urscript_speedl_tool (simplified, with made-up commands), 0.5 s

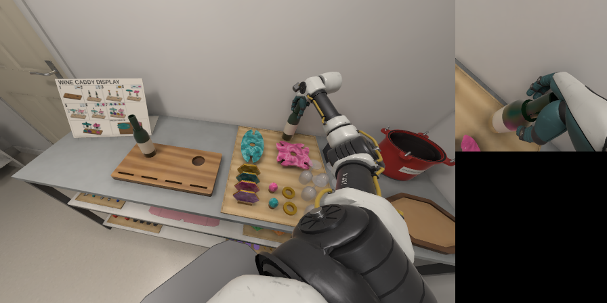R 362 443 682, 0 100 1, 0 -1 100, 56, tips 15 11 124, 24 82 125, 6 83 126, -10 40 66, -21 39 59. Base. Head -35 45. Camera 622, 2 74 67, 100 -3 0

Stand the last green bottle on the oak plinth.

speedl(in_tool([0.001, -0.001, 0.003, 0.00, 0.00, 0.00]), a=5)
rq_move(118)
set_thumb([0.000, 0.014, 0.000])
set_index([0.000, -0.012, 0.000])
set_middle([0.000, -0.012, 0.000])
set_ring([0.000, 0.000, 0.000])
set_little([0.000, 0.000, 0.000])
set_base([0.000, 0.000, 0.000])
set_head([0.00, 0.00])
